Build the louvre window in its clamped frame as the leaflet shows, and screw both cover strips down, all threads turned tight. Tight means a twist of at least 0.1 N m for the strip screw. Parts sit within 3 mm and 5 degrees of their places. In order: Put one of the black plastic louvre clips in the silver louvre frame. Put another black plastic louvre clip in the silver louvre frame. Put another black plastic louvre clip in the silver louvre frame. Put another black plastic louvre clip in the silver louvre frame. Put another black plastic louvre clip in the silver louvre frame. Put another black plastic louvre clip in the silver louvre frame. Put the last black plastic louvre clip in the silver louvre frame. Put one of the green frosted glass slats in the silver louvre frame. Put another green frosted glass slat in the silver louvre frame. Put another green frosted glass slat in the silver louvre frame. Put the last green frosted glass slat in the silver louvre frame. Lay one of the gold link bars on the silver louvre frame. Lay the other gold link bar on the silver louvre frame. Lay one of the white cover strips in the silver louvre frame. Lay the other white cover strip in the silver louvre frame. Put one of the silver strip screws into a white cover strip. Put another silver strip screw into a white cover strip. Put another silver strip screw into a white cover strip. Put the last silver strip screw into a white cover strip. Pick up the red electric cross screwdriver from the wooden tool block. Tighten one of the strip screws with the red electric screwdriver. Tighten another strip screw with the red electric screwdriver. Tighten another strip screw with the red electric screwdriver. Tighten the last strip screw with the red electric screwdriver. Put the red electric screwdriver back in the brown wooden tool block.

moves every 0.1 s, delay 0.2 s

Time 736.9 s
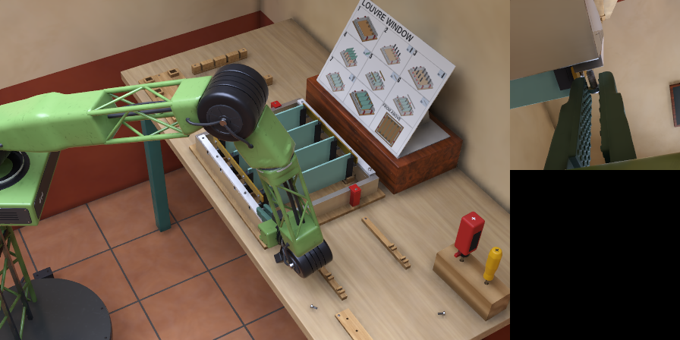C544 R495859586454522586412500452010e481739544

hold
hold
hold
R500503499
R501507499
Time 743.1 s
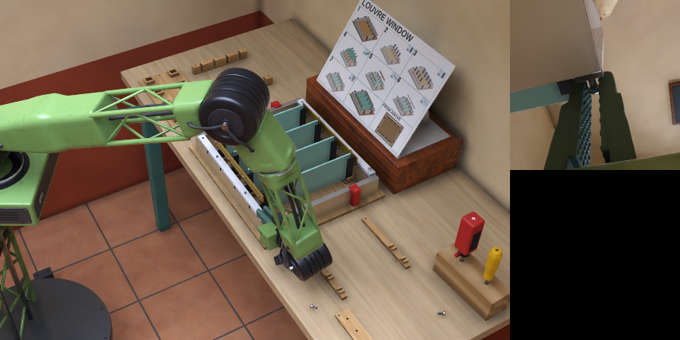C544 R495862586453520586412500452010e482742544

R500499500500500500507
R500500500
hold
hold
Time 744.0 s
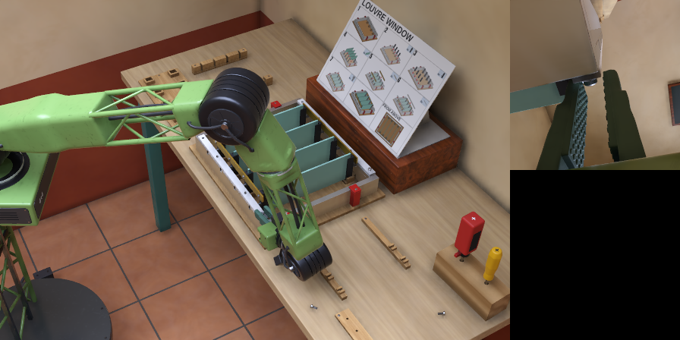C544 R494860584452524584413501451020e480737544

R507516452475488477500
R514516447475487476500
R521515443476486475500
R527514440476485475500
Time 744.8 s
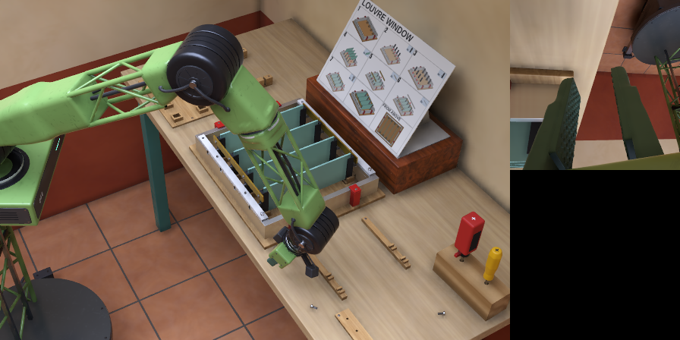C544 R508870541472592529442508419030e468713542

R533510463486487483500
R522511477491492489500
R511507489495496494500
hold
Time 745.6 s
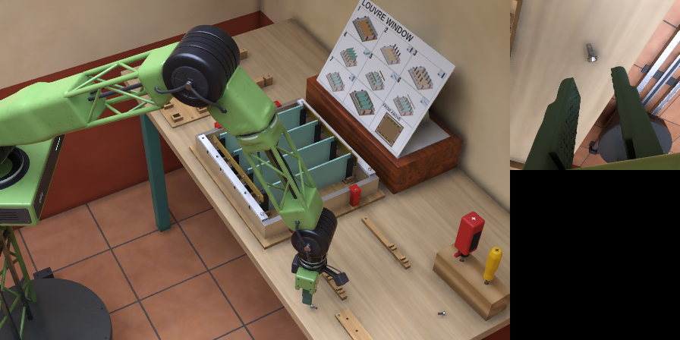C544 R525875520500600500464500407030e467714540

R501522501
R500517500
R500514500
R500513500500500500481
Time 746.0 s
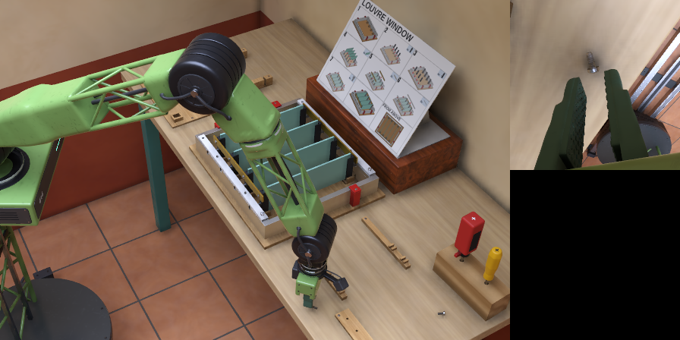C544 R525883520500600500465500406019e471720539

R500508500
hold
hold
R500499500
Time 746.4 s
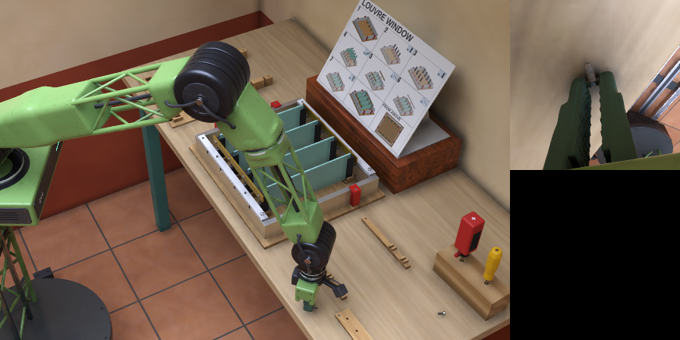C544 R525887520500600500465500406010e472723539

R500490500
R500481500
R500484500
hold
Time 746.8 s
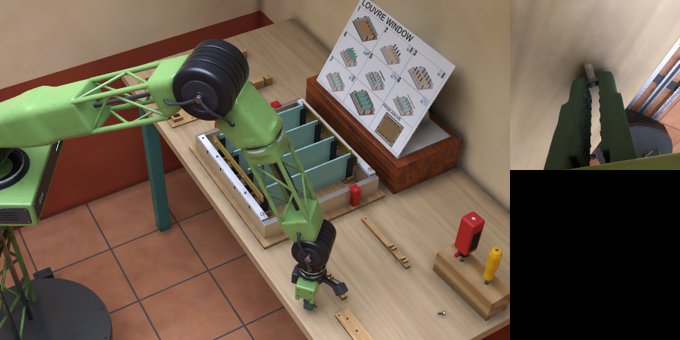C544 R525882520500600499465500406010e470719539

hold
hold
hold
hold
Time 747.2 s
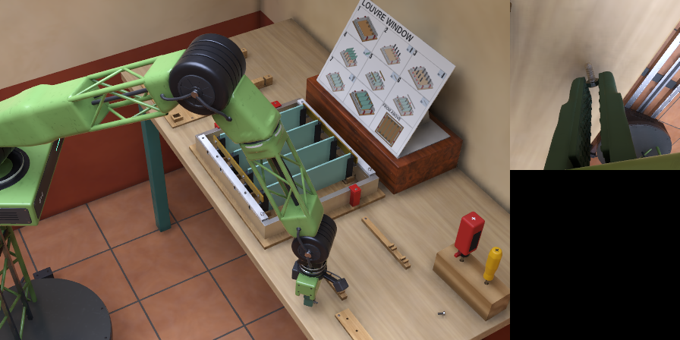C544 R525881520500600500465500406010e470719540

R500484500
R500467500
R499451500
R500444500
R500439500
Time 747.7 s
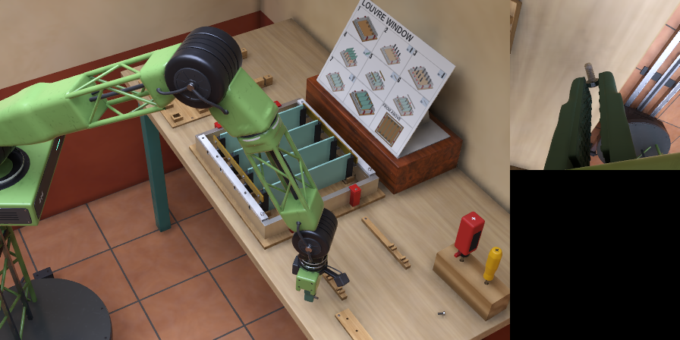C544 R525872520500600499465500406010e465709541

R500438500
R500440500
R500439500
R500439500
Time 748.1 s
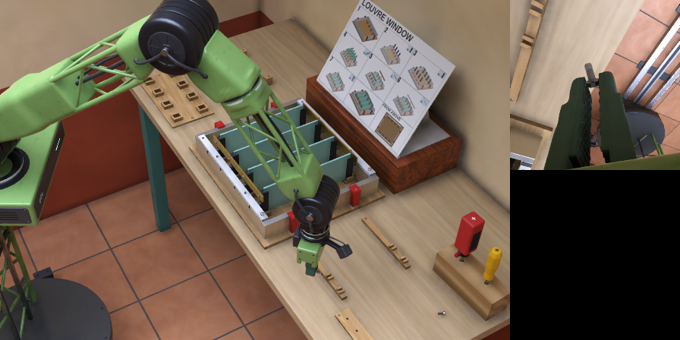C544 R525848520500600499465500406010e456696544

R500439501500499500500
R499442507499495502500
R497448516498490506500
R495468531496481511500
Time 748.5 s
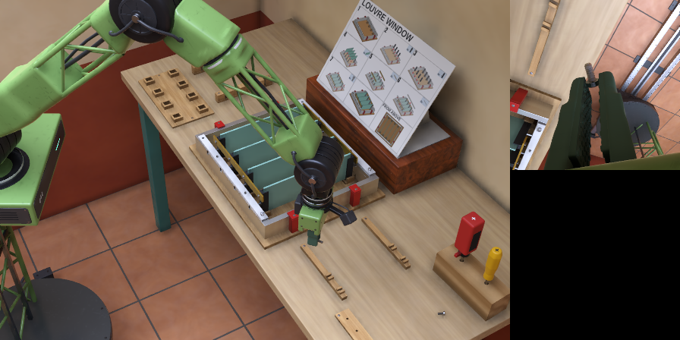C544 R525818520500600499467499406010e441678551

R493488543494473516500
R495498547492469519500
R497500545492468520500
R501499542491468520500
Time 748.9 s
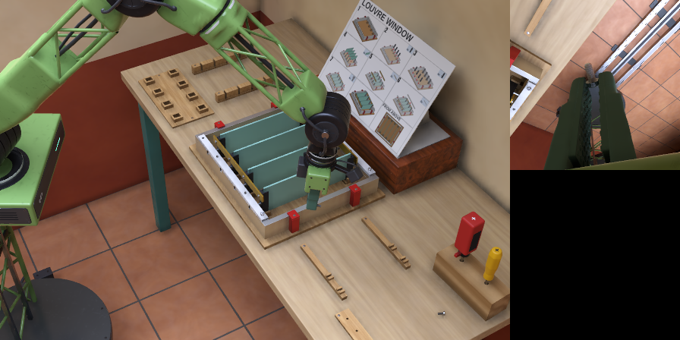C544 R523806532487599492493491401010e441675561

R507499540490469520500
R513498539488470520500
R518498539487471521500
R526497541485472521500
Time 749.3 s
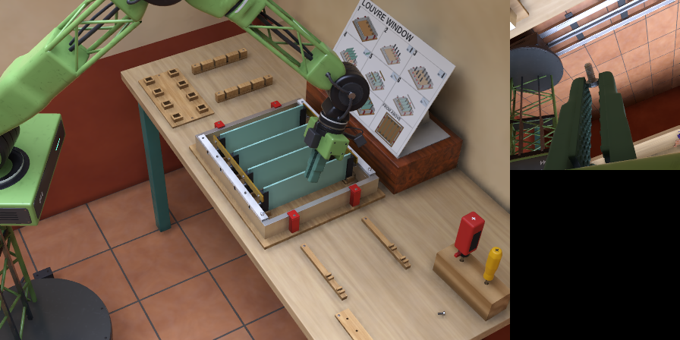C544 R524805553467587465549484414010e453683584

R533497543483472521500
R538496546482475519500
R541496547482478517500
R542496548483482514500
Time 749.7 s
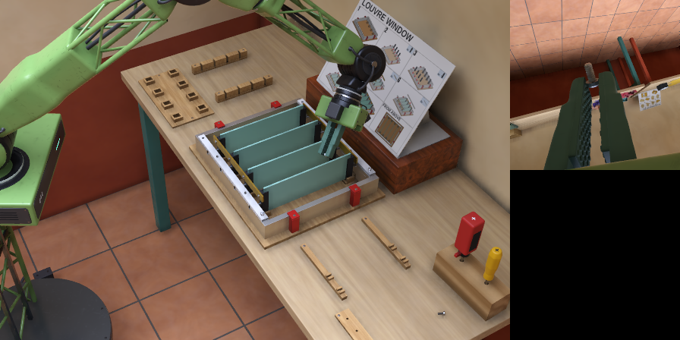C544 R537802571464565433583490446010e466699607

R542496550483484512500
R539496550483487509500
R536497548484490507500
R529499538488492505500
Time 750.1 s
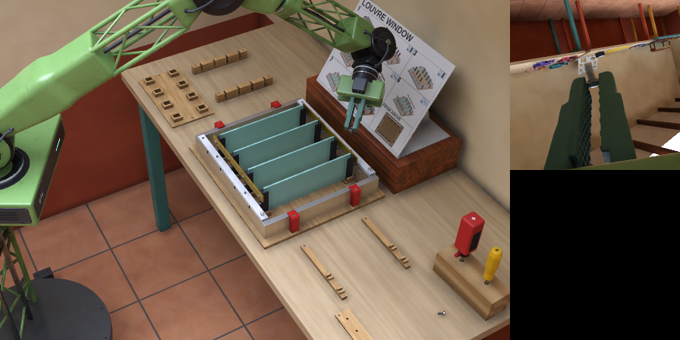C544 R555800592473539412595498470010e475720627

R520500527492494503500
R510499513495497501500
R503501504
hold
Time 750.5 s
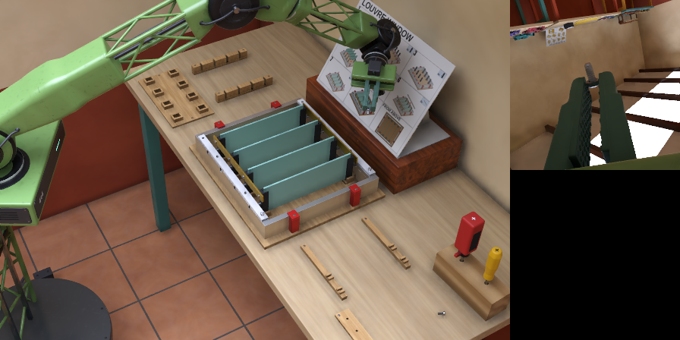C544 R566798607481523405598500480010e479734637

hold
hold
B502496506
B507489517
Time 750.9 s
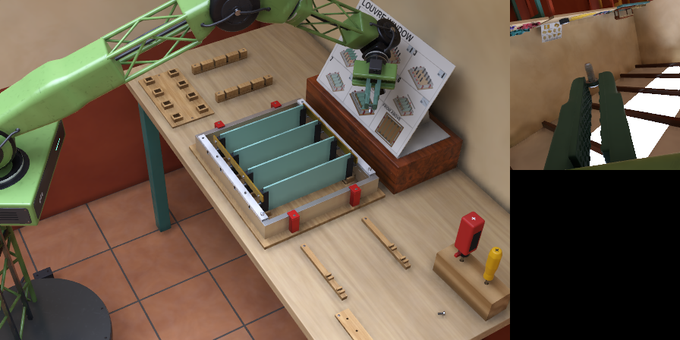C544 R566799608481522404598500480010e479734637

B512480530
B515472542
B518464552
B520457560
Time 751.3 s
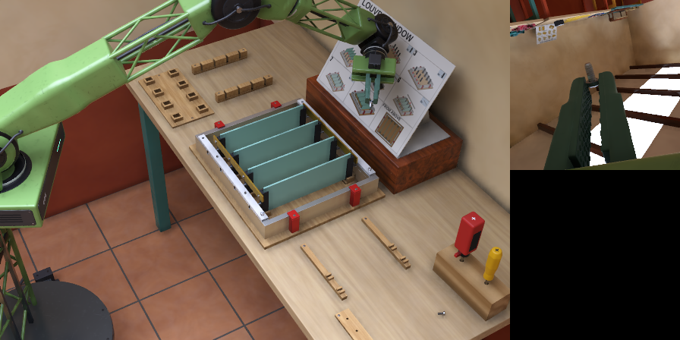C544 R568799618487522403599500487010e479734643

B521450566
B520445571
B518442575
B515441576
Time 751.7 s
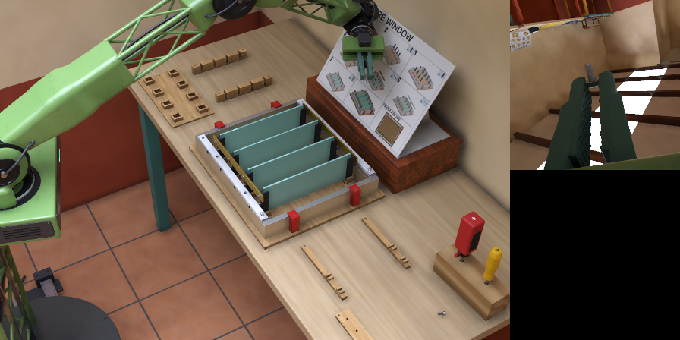C544 R568799642503522403600500503010e476734651

B511441575
B507443571
B504447566
B500454559
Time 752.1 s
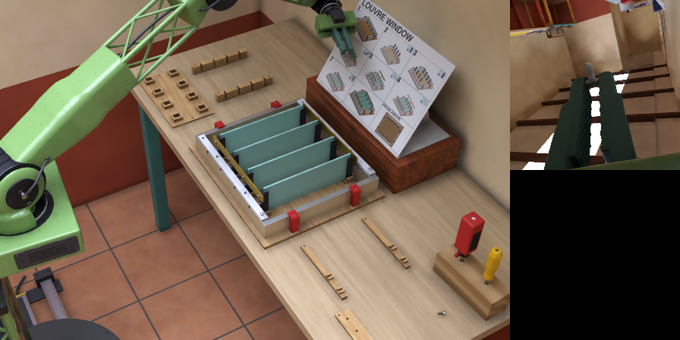C544 R555799676528522406596500528010e463734662

B498461550
B498470539
B498479528
B498488516
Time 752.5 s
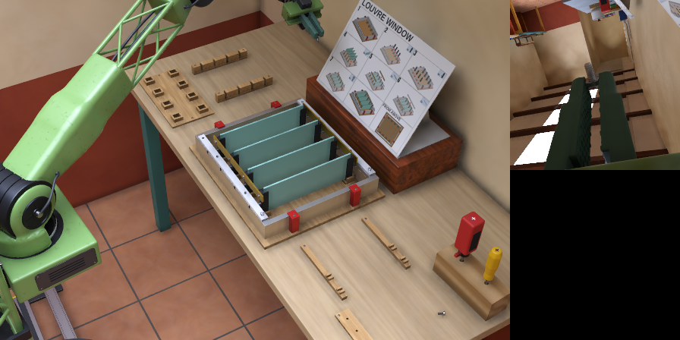C544 R538799694543522413590500544010e450734664

R500500501
hold
hold
hold
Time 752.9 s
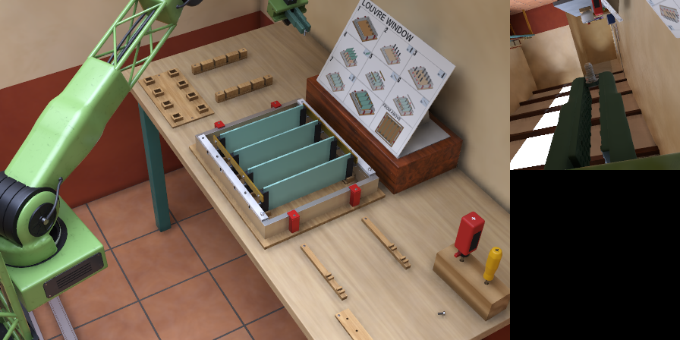C544 R534799697547522414588500548010e448734664

hold
hold
R500513500
R500527500
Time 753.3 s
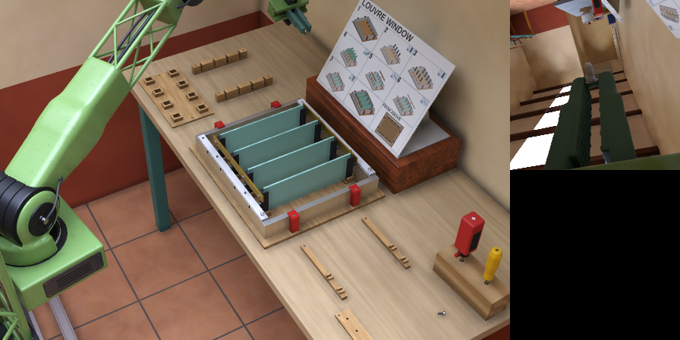C544 R534799697547522414588500548010e448734664

R501535500
R500535500
R500535500
R500536500
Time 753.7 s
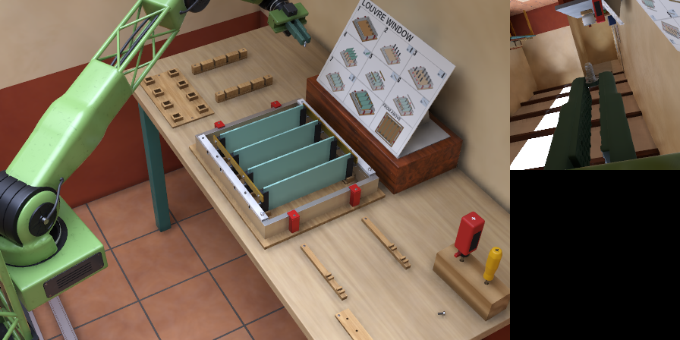C544 R534812697547522414588500548010e449742667

R500535500
R500535500
R500536500
R500536500
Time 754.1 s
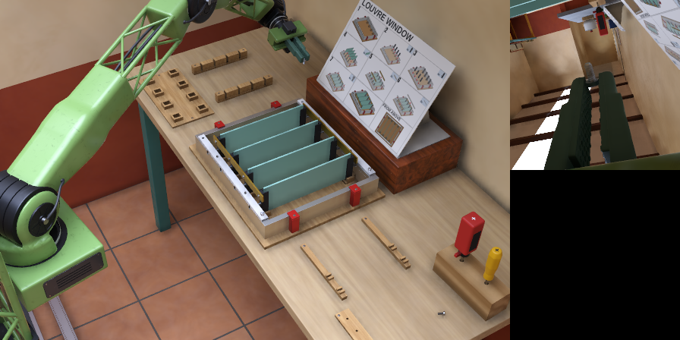C544 R534828697547522414588500548010e451752670

R500535500
R500536500
R500536500
R500535500
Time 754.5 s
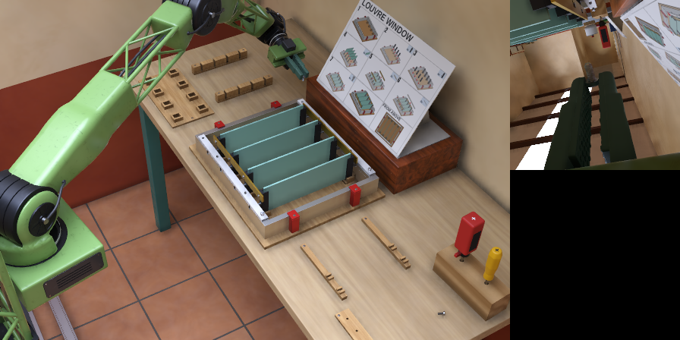C544 R534844697547522414588500548010e453764672

R500532499
R500527499
R500516500
hold
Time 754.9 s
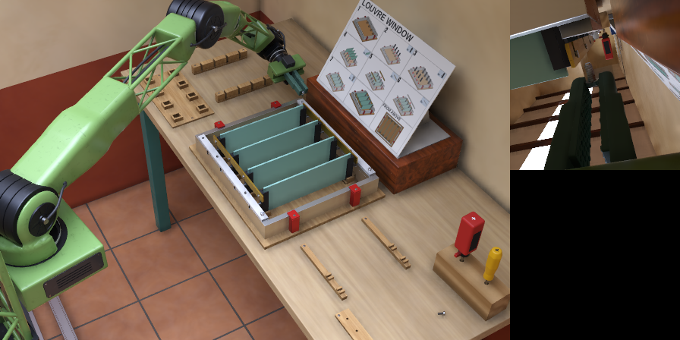C544 R534858697547522414588500548010e454774674

R500499500
hold
hold
hold
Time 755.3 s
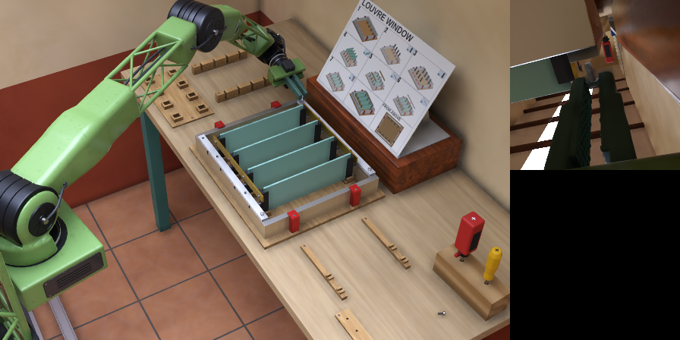C544 R534859697547522414588500548010e454775674

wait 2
R501499500
hold
R500500500
hold
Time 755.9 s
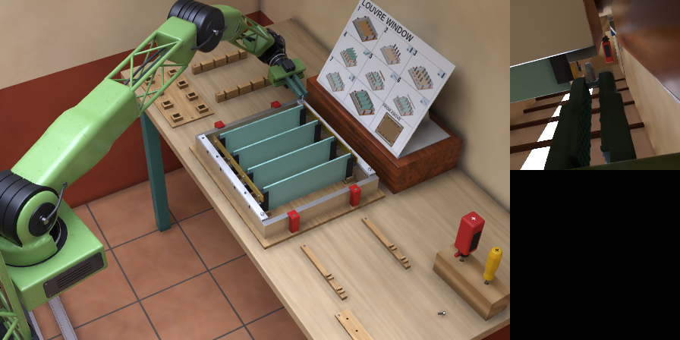C544 R534859697547522414588500548010e454775674

R500502500
R500505499
R500507499
R500507500
R500506500
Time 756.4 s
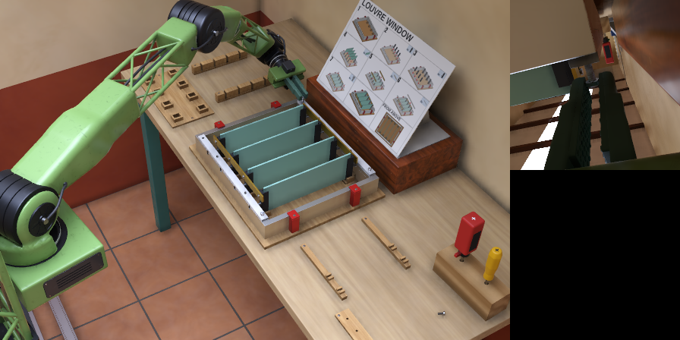C544 R534861697547522414588500548010e454777674

hold
hold
hold
hold
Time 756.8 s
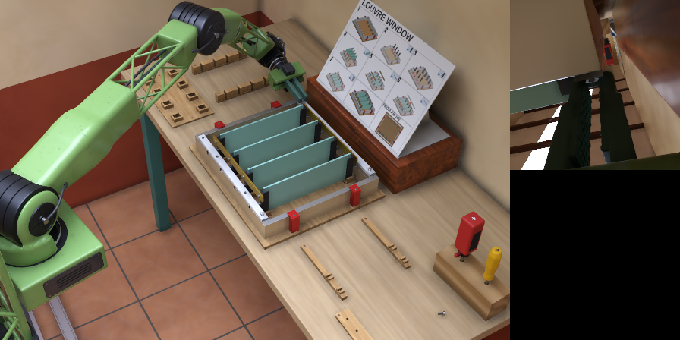C544 R534862697547522414588500548010e454778674

R500500500500500500510
R500500500500500500507
hold
hold
R500491500
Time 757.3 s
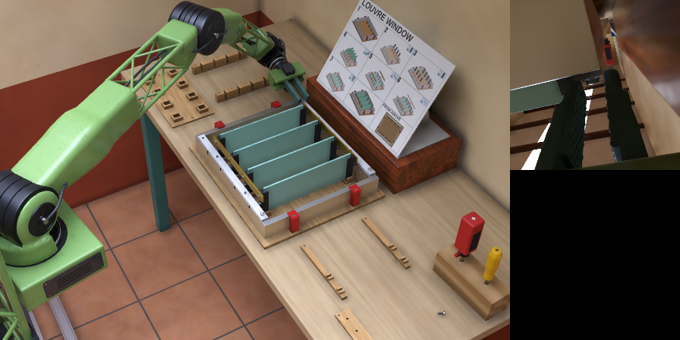C544 R534862697547522414588500548017e454778674

R500475500
R500460495500500503513
R501452485500500509500
R503460468499500519500
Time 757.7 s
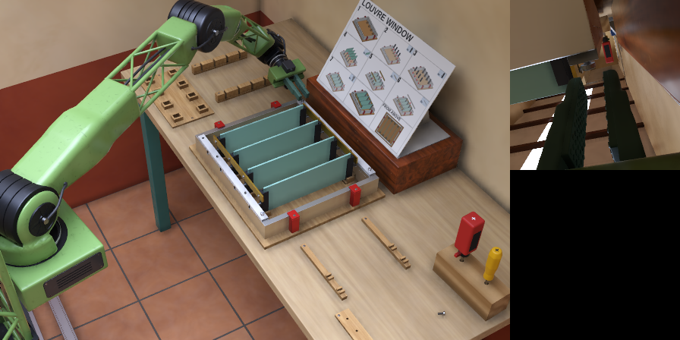C544 R534855697547522414588500548017e454769673

R504481450499499530500
R503500438501498537500
R500505434504498539500
R498505435508497539500
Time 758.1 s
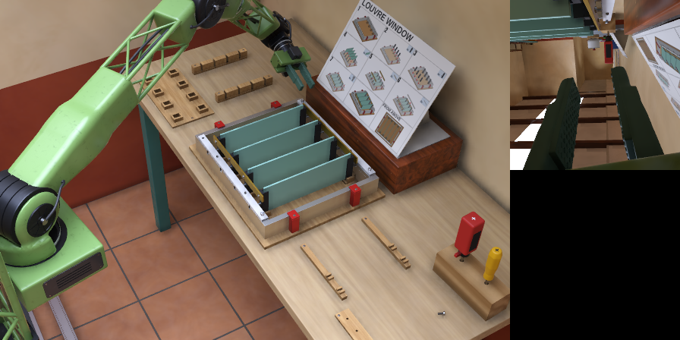C544 R535842680538536415582531549030e460743660

R498507437512496538500
R499507440515495536500
R502506444519493533500
R506506449523492528500
